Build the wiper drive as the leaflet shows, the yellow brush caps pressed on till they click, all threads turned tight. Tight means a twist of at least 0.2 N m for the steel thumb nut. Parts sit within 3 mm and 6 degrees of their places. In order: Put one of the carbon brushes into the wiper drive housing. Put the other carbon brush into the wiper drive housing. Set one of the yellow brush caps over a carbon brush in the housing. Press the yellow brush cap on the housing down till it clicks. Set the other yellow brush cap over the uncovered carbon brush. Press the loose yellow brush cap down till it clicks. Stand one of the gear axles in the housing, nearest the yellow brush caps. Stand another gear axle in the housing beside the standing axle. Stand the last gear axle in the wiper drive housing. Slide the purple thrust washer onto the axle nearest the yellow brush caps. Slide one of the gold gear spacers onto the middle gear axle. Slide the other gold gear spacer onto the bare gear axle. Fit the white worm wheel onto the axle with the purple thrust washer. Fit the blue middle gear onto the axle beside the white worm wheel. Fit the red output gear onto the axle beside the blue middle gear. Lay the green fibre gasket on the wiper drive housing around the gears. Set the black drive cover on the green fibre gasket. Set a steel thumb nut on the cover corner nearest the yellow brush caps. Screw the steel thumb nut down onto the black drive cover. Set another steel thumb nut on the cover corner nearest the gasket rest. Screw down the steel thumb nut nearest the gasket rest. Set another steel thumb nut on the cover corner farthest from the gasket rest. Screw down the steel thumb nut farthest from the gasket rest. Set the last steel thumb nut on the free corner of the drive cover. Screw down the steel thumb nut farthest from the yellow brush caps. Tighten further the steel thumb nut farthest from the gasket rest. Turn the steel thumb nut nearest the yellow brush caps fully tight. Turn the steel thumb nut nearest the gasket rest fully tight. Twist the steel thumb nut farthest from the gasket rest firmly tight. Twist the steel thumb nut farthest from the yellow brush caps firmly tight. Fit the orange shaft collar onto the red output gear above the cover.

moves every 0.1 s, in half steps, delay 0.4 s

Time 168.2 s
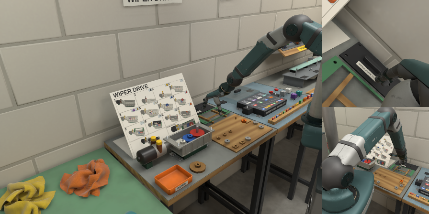C525 R569647553499600502438498579096t515486622i521604625m504608624e628531482

hold
Rt500506502i500497501m500495501
hold
Ri500501500
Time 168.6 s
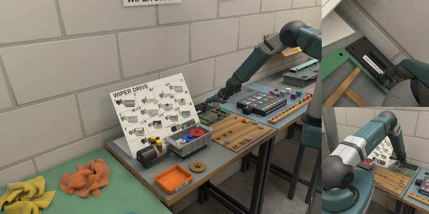C525 R568653553499600502438498578096t515486622i521604625m504608624e627537484

Rt500507502i500501500
R500502500i500499500
hold
hold
hold
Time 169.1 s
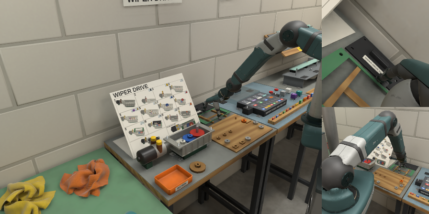C525 R568653553499600502438498578096t515488623i521603625m504604625e627537484

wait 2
R502486499
R502470499
R500458500
R500458500
R500472500t500498500i500505499m500498500
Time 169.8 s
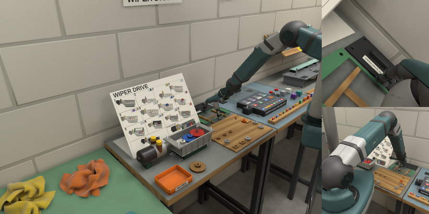C525 R568653553499600502438498578096t515490624i521604625m504604625e627537484

hold
hold
Ri500499500
Rt500498499i500501500m500503500
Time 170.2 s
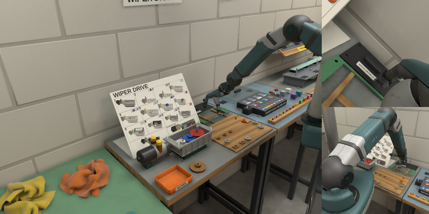C525 R568645553499600502438498578092t515494625i521598626m504603625e628532482

R496504498t500494498i500505498m500507499
R492510496498500501500m500506499
R489516495
R488518494498502501500
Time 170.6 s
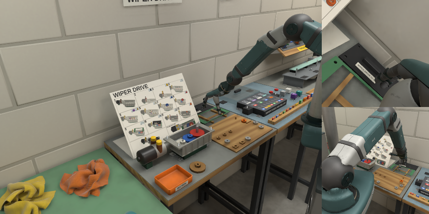C525 R568644553499600502438498578095t515492624i521602625m504602625e629531482

R488518494498502501500
R489518495498502501500
R493518497
R496520498
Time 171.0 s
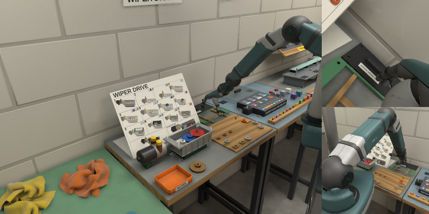C525 R567647552499600501438498579096t515487622i521607623m504608624e628532482

R500516497
R502510496
R504506495500500500500
R504504495
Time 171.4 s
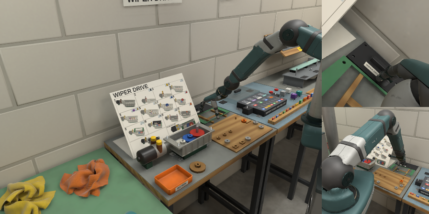C525 R565650551498600500439499579096t515486622i521608623m504608624e626536482

hold
R502502499
Rt500502501i500498501m500498501
R500500500t500505502i500496502m500495501
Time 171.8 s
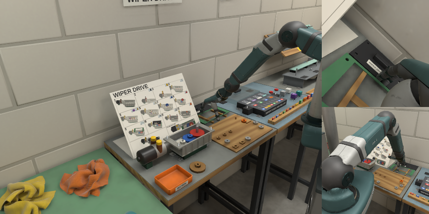C525 R565653550498600500439499579096t515486622i521608623m504608624e626537483

Rt500505502
Rt500504501i500496501m500495500
Rt500501500i500499500m500499500
Rt500502501
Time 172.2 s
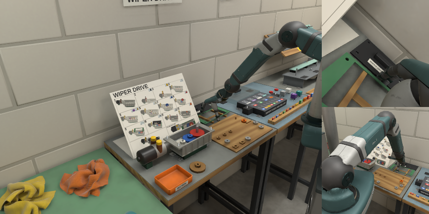C525 R566653550498600500439499579096t515487623i521607624m504607625e626537483

Ri500501500m500501500
hold
Rt500503501i500497501m500498500
hold
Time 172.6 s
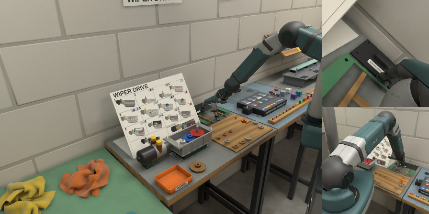C525 R565653550498600500439499579096t515488623i521605624m504603625e626537483

hold
Ri500499501
hold
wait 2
R502496499
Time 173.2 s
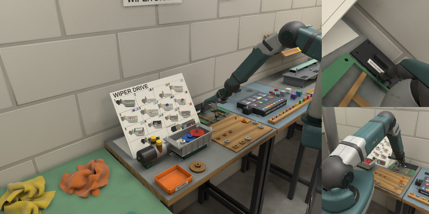C525 R565653550498600500439499579096t515489623i521604624m504603625e626537483

R500492500
R500490500
R500490500
R500490500
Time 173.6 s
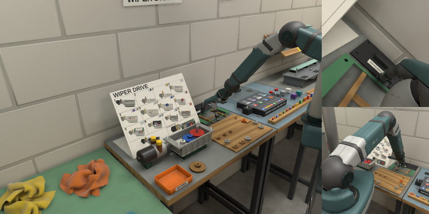C525 R565653550498600500439499579096t515489623i521604625m504603625e626537483

R500490500
hold
hold
hold
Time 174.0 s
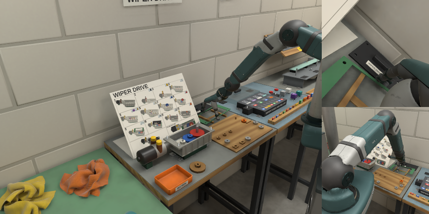C525 R565651550498600500439499579096t515489623i521604625m504603625e626536482

R502490499
R502480499
R500474500
R500474500
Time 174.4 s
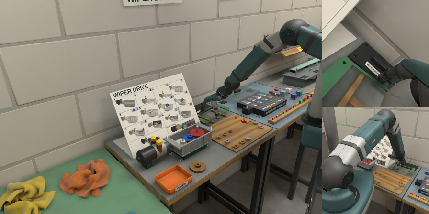C525 R565650550498600500439499579096t515489623i521604625m504603625e626535482

R500474500
R502478499
R500484500
hold
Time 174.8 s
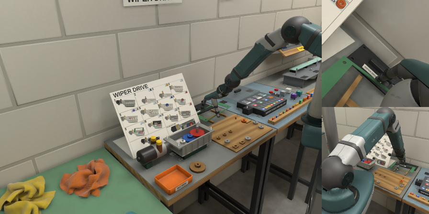C525 R565646550498600500439499579096t515489623i521604625m504603625e627533481

R500500500
hold
R502496499
R500474500
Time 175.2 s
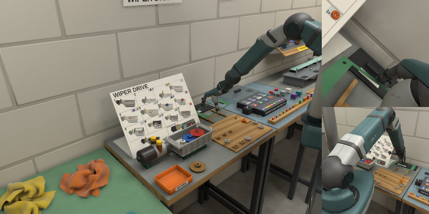C525 R565642550498600500439499579096t515489623i521604625m504603625e628530480

R500446500
R502418499
R502402496
R504398485498502501500
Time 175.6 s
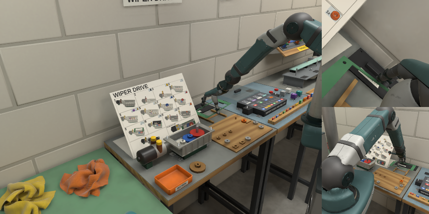C525 R565642550498600500439499579096t515489623i521604625m504603625e628529480

R507406468498504504500
R513444439495506506500
R517488417493506507500
R515530421493506507500
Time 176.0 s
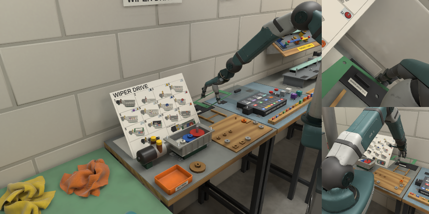C525 R566625550497600500439498579096t515489623i521604625m504603625e631520476

R510548439495504506500
R506536467
R501514487
hold
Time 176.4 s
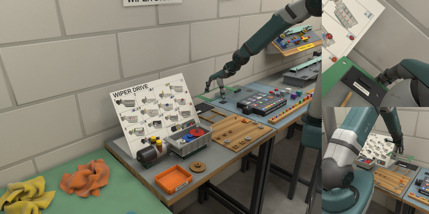C525 R568616536492600497442498582096t515489623i521604625m504603625e636508467

hold
hold
B494500500
B482500501
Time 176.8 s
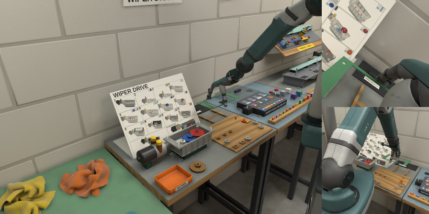C525 R569622530490599495443498582096t515489623i521604625m504603625e635508465

B469500501
B457500502
B448500503
B440500503
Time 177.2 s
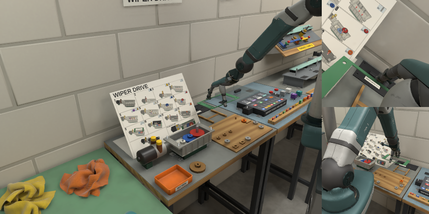C525 R569622530490599495443498582096t515489623i521604625m504603625e635508465

B436500503
B433500503
B433500503
B436500502
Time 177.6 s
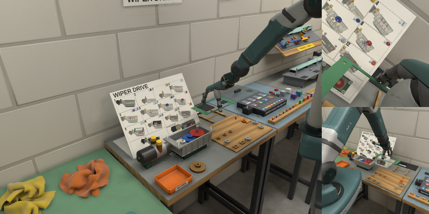C525 R558622513490599495443498582096t515489623i521604625m504603625e626508451

B442500502
B450500502
B460500502
B472500501
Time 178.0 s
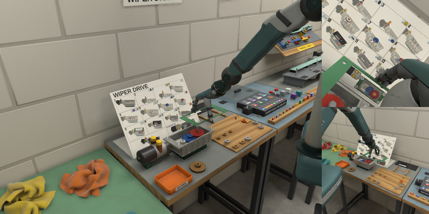C525 R542622489490599495442498582096t515489623i521604625m504603625e611508428

B484500501
hold
hold
hold
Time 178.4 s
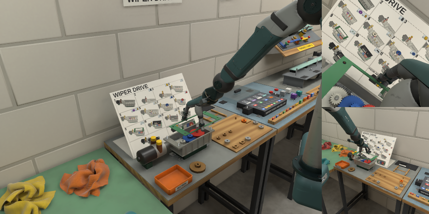C525 R531622471490599495442498581096t515489623i521604625m504603625e599508409

hold
hold
R485502510 B500500500
R474508519
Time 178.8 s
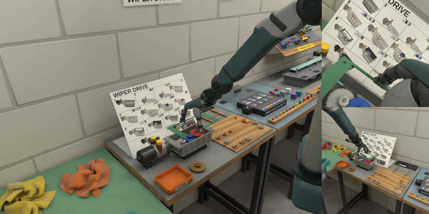C525 R530622470490599495442498581096t515489623i521604625m504603625e597508406

R476530515
R487548507
R497538500
R500514500
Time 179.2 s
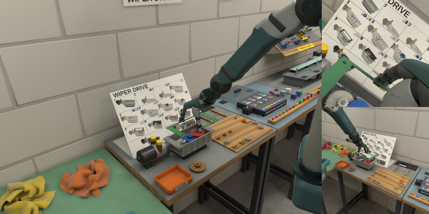C525 R528622471490599495442498581096t515489623i521604625m504603625e596508406

hold
hold
hold
R500500500
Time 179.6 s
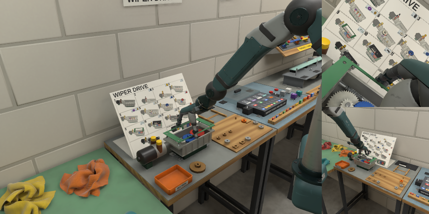C525 R525630472490599495442499581096t515489623i521604625m504603625e592514410

R500504500501502502500
R500508500
R502510499
R502510499
R500510500500500500500
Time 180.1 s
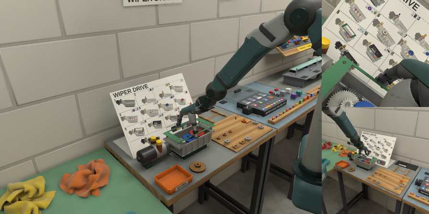C525 R525630472490599495442498581096t515489623i521604625m504603625e592514410

R500510500
R500512500
R500512500
R500512500
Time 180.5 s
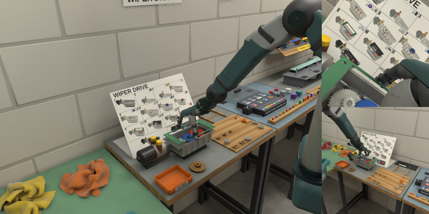C525 R525632472489599495442498582096t515489623i521604625m504603625e592515410

R502510499
R502506499
hold
hold
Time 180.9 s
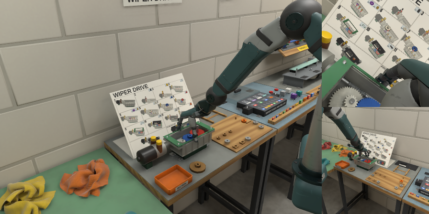C525 R525634472489599495442498582096t515489623i521604625m504603625e591517411

Rt501503501
Rt500501500m500499500
Rt500499500i500501500m500501500
Rt500497499i500504499m500503500
Rt500494497i500506497m500506499
Ri500506497m500508497
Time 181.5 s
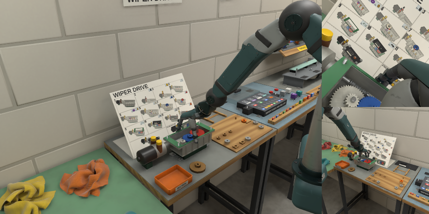C525 R525635472489599495442498581096t515489623i521604625m504603625e591518412

Ri500505497m500506498
Rm500503499
Rt500501500
hold
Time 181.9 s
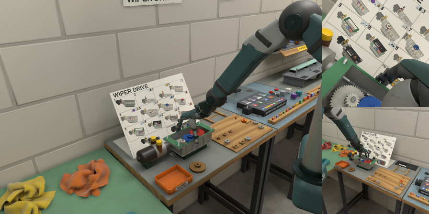C525 R525635472489599495442498582096t515483621i521606624m504608624e591518412

hold
hold
hold
hold
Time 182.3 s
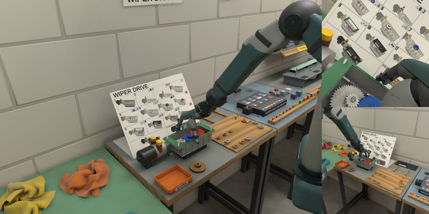C525 R525635472489599495442498582096t515483621i521607624m504612623e591518412

R501496502
R510478507
R523460515500502497500
R544454527503502493500
R561460540504502492500
R570466546503502490500
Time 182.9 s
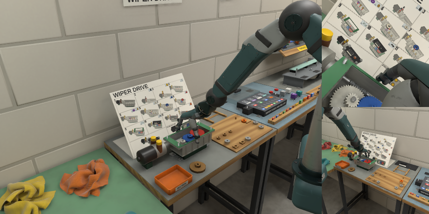C525 R525635472489599495442498582096t515483620i521607624m504612623e591517412

R571468548503502490500
R567470545503502490500
R560476538504502492500
R537484525
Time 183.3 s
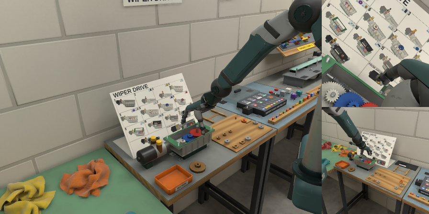C525 R533627478493600497443498582096t515483620i521607624m504612623e597512411

R515494511500500497500
hold
hold
hold
